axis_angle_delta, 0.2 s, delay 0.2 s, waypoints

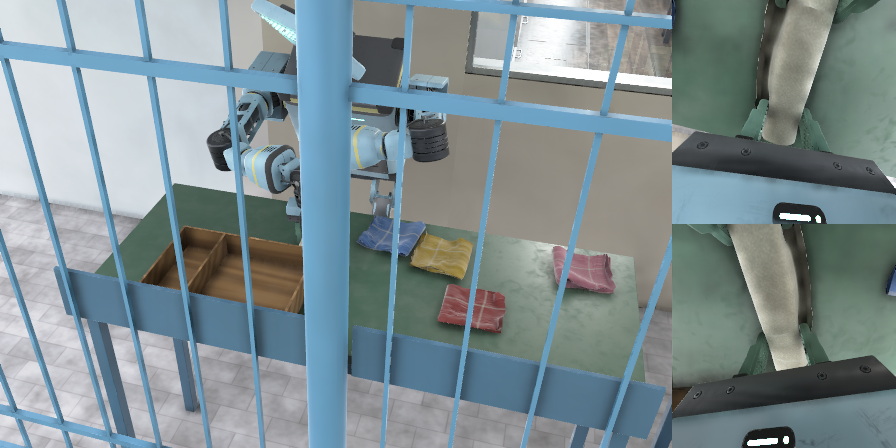R 523 26 20, -4 -1 -100, -12 99 0, 43. L 409 13 20, 10 0 -100, 11 -99 1, 43. Base. Camera 2002 533 1170, -79 -23 -58, -28 96 0

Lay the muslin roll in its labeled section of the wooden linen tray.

right position: 0.0 0.0 0.0; rotation: 0.99 -0.14 0.00 0.7; gripper: 3.3
left position: 0.0 0.0 0.0; rotation: 0.99 0.13 -0.09 0.7; gripper: 3.3
base: 0.0 0.0 0.0
